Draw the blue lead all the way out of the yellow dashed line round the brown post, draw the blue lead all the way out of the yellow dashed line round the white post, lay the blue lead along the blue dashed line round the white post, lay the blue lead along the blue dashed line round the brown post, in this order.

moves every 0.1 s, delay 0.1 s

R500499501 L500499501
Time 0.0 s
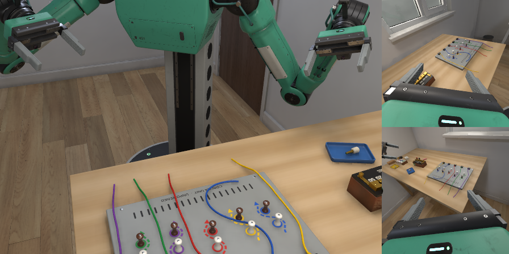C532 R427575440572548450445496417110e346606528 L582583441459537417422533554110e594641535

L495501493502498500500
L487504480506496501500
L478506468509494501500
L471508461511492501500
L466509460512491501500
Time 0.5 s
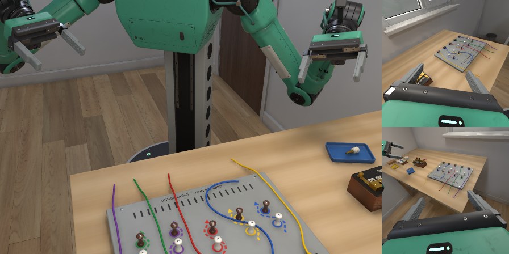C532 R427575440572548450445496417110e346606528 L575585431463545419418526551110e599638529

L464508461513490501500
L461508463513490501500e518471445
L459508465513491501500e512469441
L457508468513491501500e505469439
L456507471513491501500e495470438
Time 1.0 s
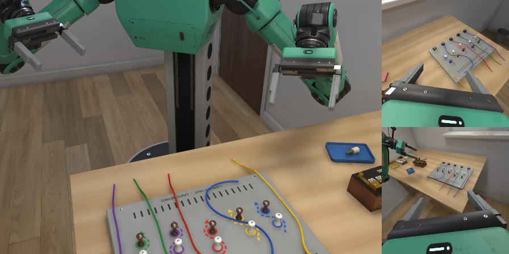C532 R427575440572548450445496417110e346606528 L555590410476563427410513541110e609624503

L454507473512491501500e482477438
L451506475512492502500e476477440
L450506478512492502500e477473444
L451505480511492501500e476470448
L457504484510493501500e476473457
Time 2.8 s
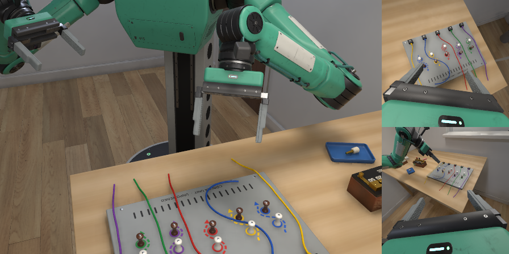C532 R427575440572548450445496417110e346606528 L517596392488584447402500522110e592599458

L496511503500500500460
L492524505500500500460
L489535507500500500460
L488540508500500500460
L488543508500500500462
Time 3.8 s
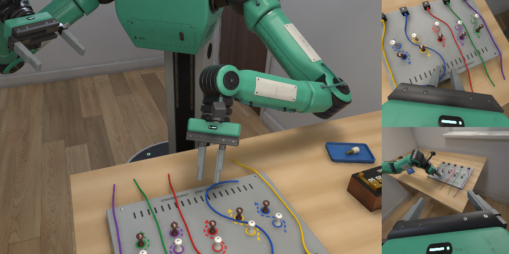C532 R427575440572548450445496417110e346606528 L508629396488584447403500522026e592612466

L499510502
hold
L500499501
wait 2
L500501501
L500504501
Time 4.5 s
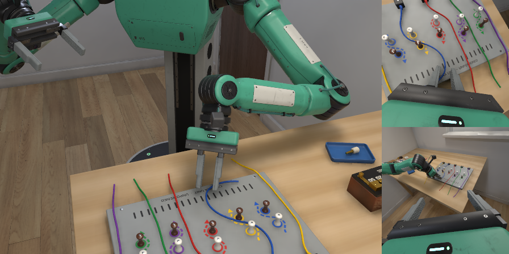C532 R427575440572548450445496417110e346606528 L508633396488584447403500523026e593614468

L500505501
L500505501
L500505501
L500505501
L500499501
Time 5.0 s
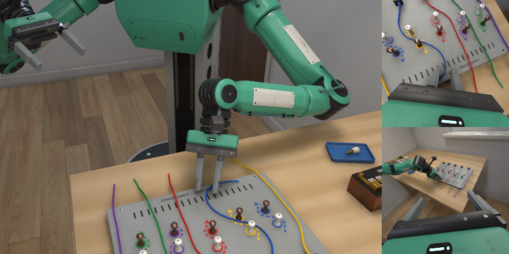C532 R427575440572548450445496417110e346606528 L508635396488584447403500523026e593615469

hold
hold
hold
hold
hold
L501499501500500500474
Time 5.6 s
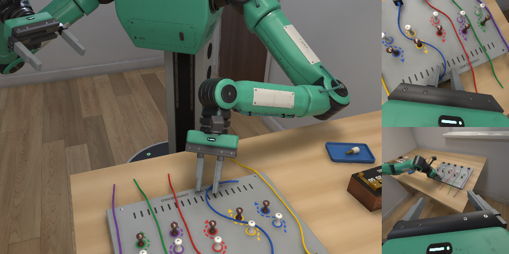C532 R427575440572548450445496417110e346606528 L508635396488584447403500523026e593615469

hold
hold
hold
hold
hold
L502491495500499500500
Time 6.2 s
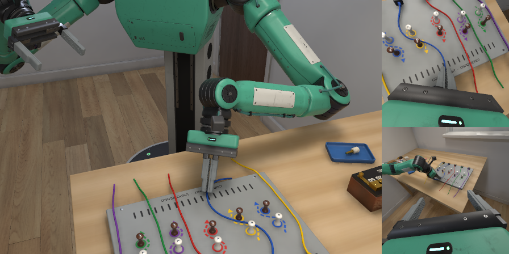C532 R427575440572548450445496417110e346606528 L508635396488584447403500523002e593614469

L505482488
L509473483499498500500
L514467480499497500500
L519461480499496500500
L523458480498496500500
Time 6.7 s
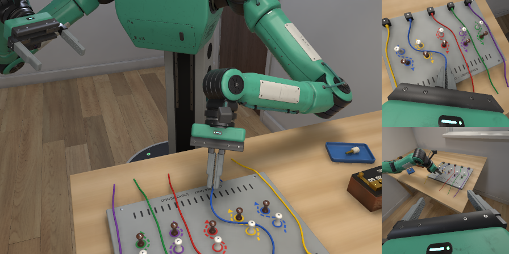C532 R427575440572548450445496417110e346606528 L511625389489584447402500520002e592610465

L526457484499496500500
L528458487499496500500
L532459490499497500500
L535462493499497500500
L540467495500497500500
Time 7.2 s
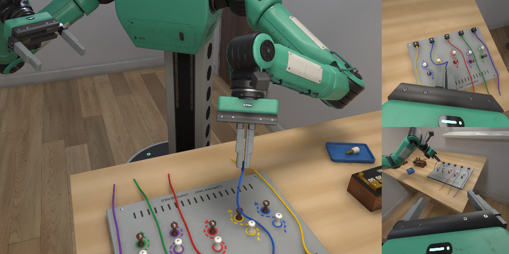C532 R427575440572548450445496417110e346606528 L526603381493583445401500513002e597600461

L544474495500496500500
L549484496499496500500
L550493497499496500500
L550501498500496500500e526489524
L547507498500496500500e523491524
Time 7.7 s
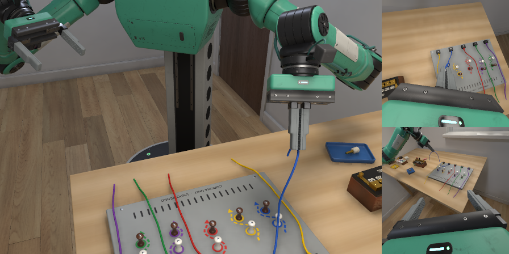C532 R427575440572548450445496417110e346606528 L550592378496582443400500506002e610590468

L540510499499497499500
L530509500499498499500
L517505501
L505501501500499500500
hold
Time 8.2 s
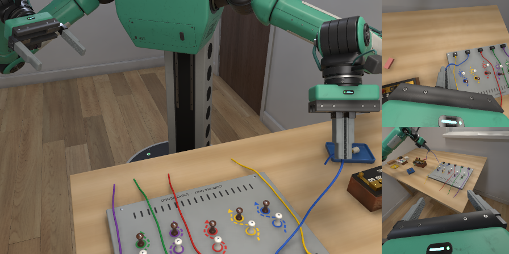C532 R428575440572548450445496417110e346606528 L569597377499582443400500502002e620585479

hold
hold
hold
hold
L499498503
hold
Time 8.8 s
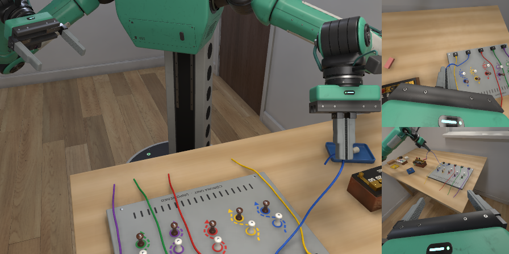C532 R427575440572548450445496417110e346606528 L569597377499582443400500501002e620585479

hold
L500499501
hold
L497503505
L492510512501500500500
L487517519
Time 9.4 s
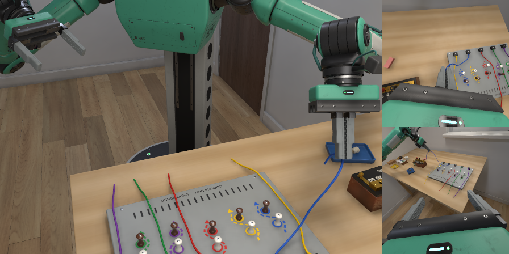C532 R427575440572548450445496417110e346606528 L568597378499582443400500501002e620585480

L483522524502500500500
L479524524
L476523521
L474520514501499500500
L474513506
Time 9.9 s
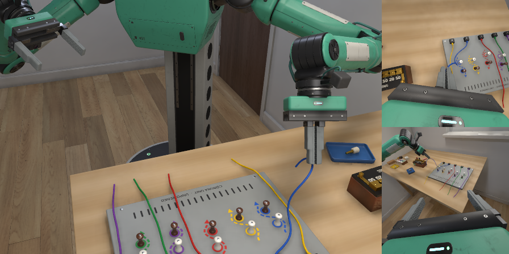C532 R427575440572548450445496417110e346606528 L559609388499583445400500501002e622587483

L473506496500499500500
L473499486499498500500
L471496482499497500500
L468497485499497500500
L468502494499497500500
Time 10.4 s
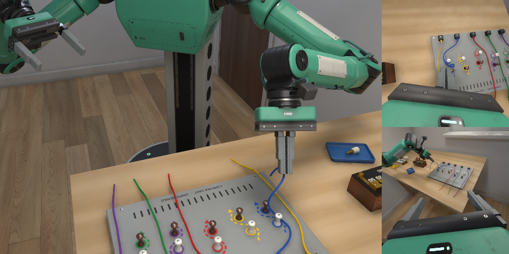C532 R427575440572548450445496417110e346606528 L544612384501584445400500498002e609598473

L468508504499496500500
L471513514500495500500
L475518521501494500500
L480522525501493500500e493507499
L486526528502492500500e499502501
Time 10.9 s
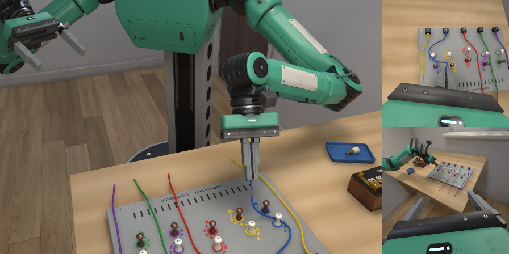C532 R427575440572548450445496417110e346605528 L529618387506583445401500490002e597607466

L492526528502491501500e503498501
L496526528502490501500e506494500
L499522523501490500500e505494500
L500516518501493500500
L501510512501496500500
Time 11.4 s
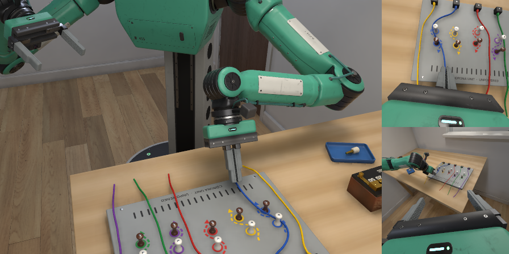C532 R427575440572548450445496417110e346606528 L524632400514585449404500473002e599605467

L501504506501498500500
hold
hold
hold
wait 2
L500499500
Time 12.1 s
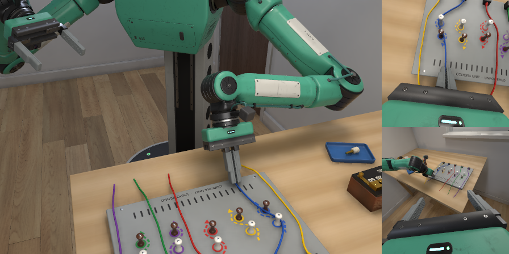C532 R427575440572548450445496417110e346605528 L524634403516585451405500469002e599606468

hold
hold
hold
L500499501500500500523
hold
hold
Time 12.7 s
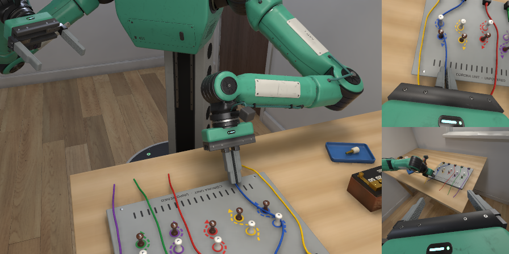C532 R427575440572548450445496417110e346605528 L524635403516585451405500469014e599606468

hold
L500493501e501495496
L500484500e502486491
L501472500500500500540e502482489
L501462499500500500540e501476486
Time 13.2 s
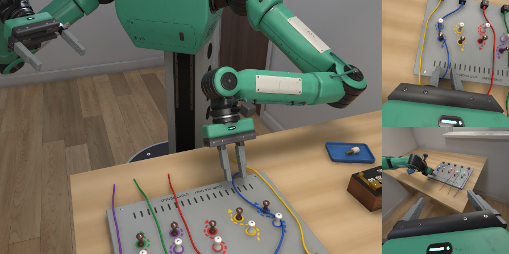C532 R427575440572548450445496417110e346606528 L525630403516585450405500469025e600603466

L501455498500500500540e501471484
L501451496499500500540e501466483
L501451496500500500540e501464484
L502452496500500500523e500465486
L502458496e498468488
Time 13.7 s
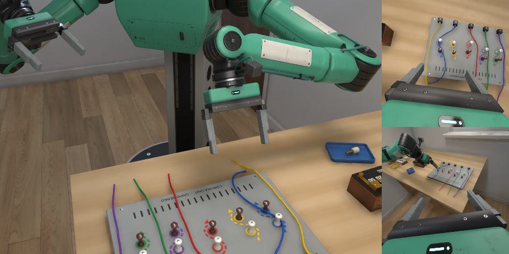C532 R427575440572548450445496417110e346606528 L525606401516585450405500469110e601587458

L502466497e497478491
L501477498e497487494
L500489499
hold
hold
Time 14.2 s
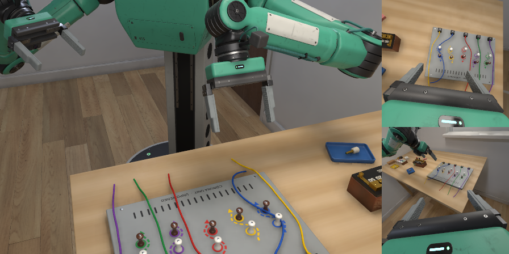C532 R427575440572548450445496417110e346606528 L526594399516585450405500469110e601577455

hold
hold
hold
hold
hold
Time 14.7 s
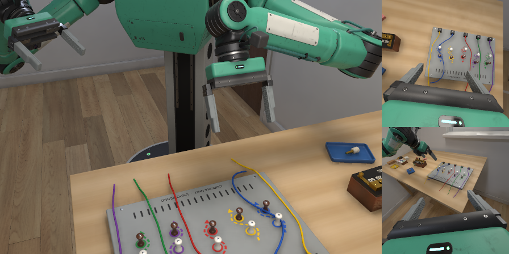C532 R427575440572548450445496417110e346606528 L526594399516585450405500469110e601577455

hold
hold
hold
hold
hold
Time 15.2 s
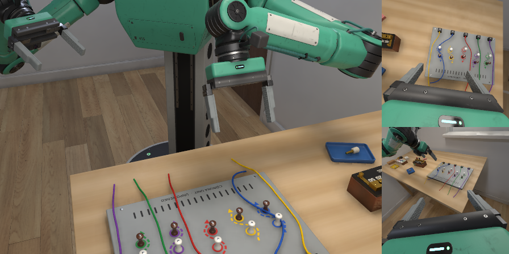C532 R427575440572548450445496417110e346606528 L526594399516585450405500469110e601577455

done
